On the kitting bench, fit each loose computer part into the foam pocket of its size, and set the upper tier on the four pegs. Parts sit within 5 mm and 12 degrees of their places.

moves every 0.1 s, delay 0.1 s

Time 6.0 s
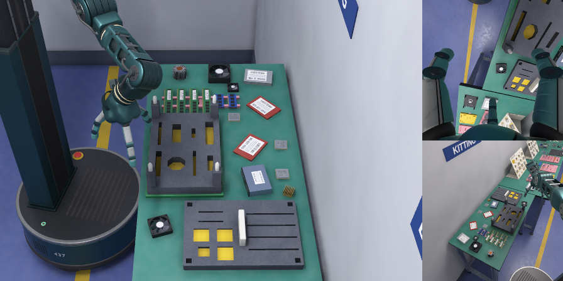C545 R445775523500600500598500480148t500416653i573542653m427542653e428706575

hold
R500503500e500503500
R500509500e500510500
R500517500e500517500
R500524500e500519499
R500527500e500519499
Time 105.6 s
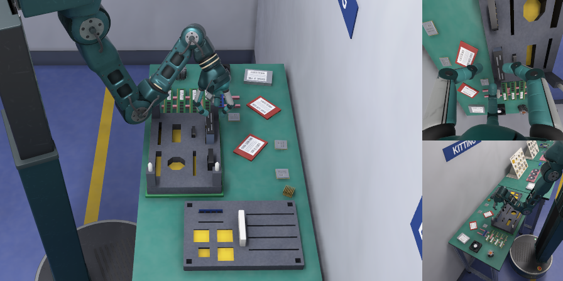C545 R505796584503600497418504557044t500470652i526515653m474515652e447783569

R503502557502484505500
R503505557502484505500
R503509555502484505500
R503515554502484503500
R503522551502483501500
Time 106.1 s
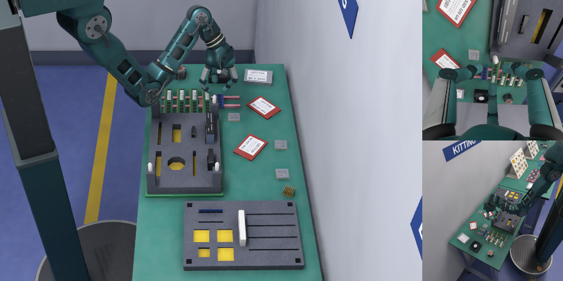C545 R506800614495600498405495530044t500470652i526515653m474515652e452777582

R502531545502483500500
R502538537502483500500
R502544525503484500500
R501543514503486500500
R500535505502491500500
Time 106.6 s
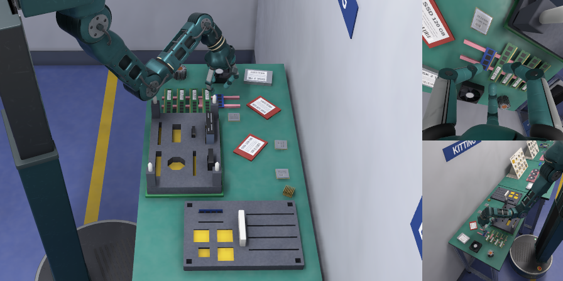C545 R507820631494600499400494500044t500470652i526515653m474515652e450777584

R500523501
R500511499501499500500
hold
R501500500
hold
R501502500
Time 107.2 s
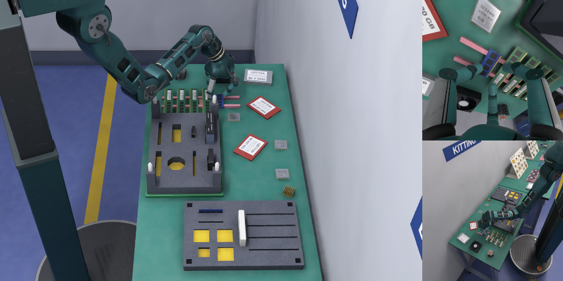C545 R507826631493600500400493496044t500470652i526515653m474515652e449778583

R502506499500501499500
R502510499
R501512499
R501512499
R500509500
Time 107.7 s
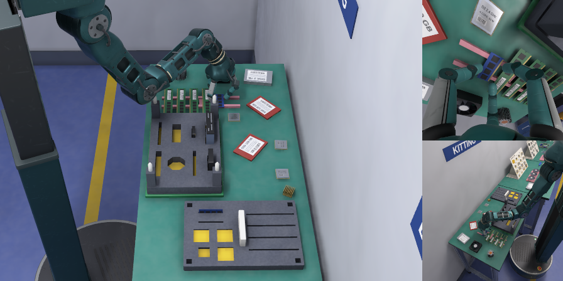C545 R508830631494600500400494497044t500470652i526515653m474515652e449778582

R500505500
R500503500
hold
hold
Rt500504500i497498500m502499500
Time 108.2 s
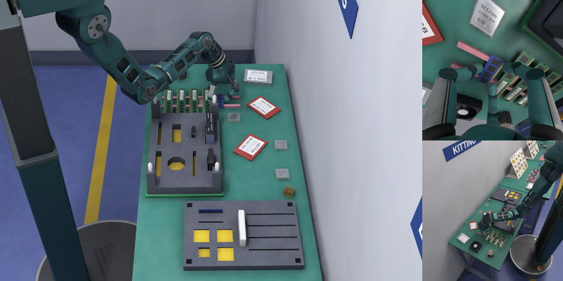C545 R508832631494600500400494497044t500470652i526515652m474515652e449778583

Rt500505500i496498500m503498500
Rt500505500
Rt500504500m504498500
Ri496498500m504498500
Rt500499500
Rt500499500i495497500m504498500
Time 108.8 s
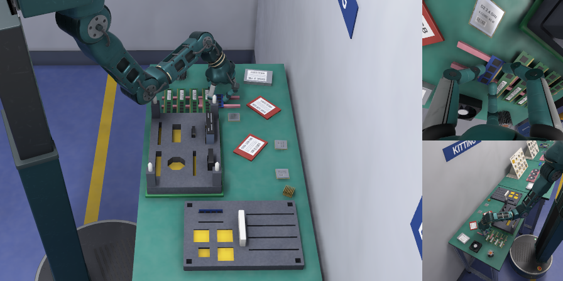C545 R508832631494600500400494497038t500476653i525515653m476514653e449778583

Rm504497500
Rt500504499i496497498m503498499
Rt500506498i493496497m505497497
hold
R500502500m505497498
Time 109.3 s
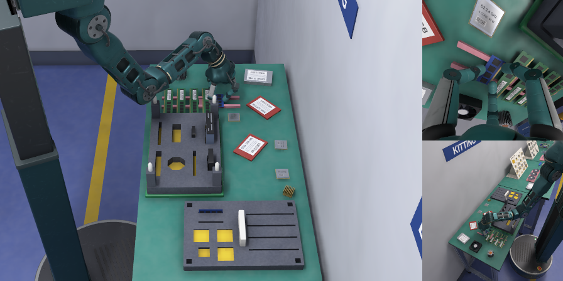C545 R508832631494600500400494497034t500476652i523513652m478513652e449778583

R500500500
R500499500
R500497500t500502500
R500494500
R500490500
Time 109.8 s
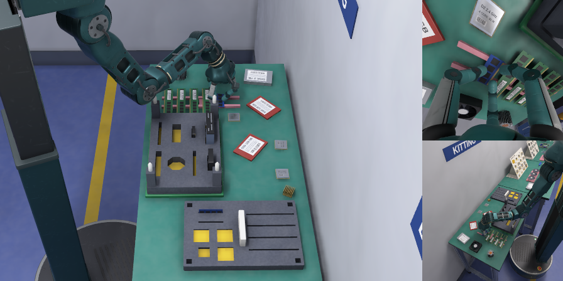C545 R508831631494600500400494497027t500479652i520511651m482511651e449778582

R500485500
R500484500
R500490500
hold
hold
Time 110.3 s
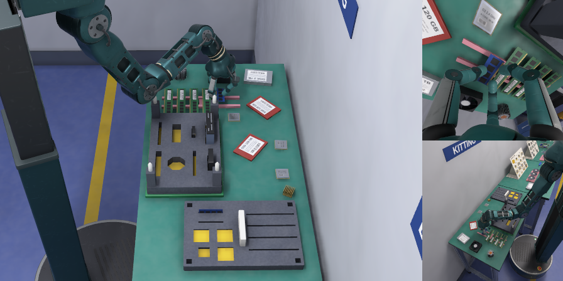C545 R508825631494600500400494497027t500479652i519511651m482511651e449778583

R504478497500506500500
R507456492500512499500
R508449482500516499500
R505454472500518500500
R503460462500519500500
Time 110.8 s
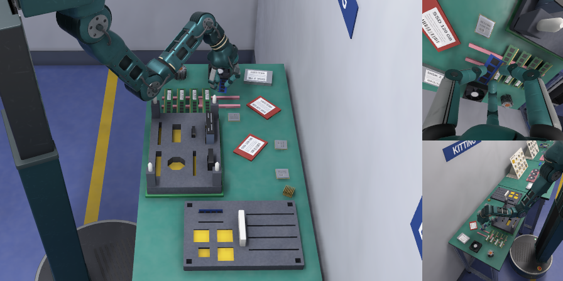C545 R510808626496600501401496515027t500479652i519511651m482511651e453776584

R501467455499519500500
R498476449499518499500
R495484446500517497500
R492490444500516494500
R490494444499516492500
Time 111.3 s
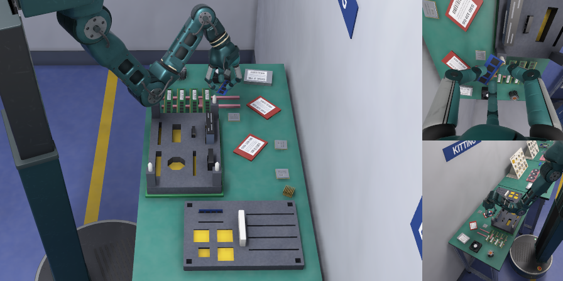C545 R510794600501600504412499547027t500479652i519511651m482511651e452779575

R488497444499516492500
R487500444499516494500
R485501445498517495500
R484502446498518496500
R482504447499518498500
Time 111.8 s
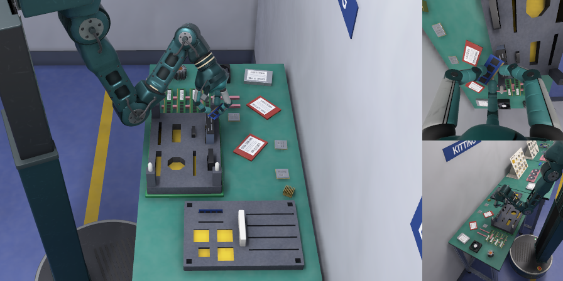C545 R503793570514599500430510571027t500479652i519511651m482511651e440785562

R480506448500519500500
R479510450500519502500
R479514453501519504500
R481519459503518505500
R482523465505518506500
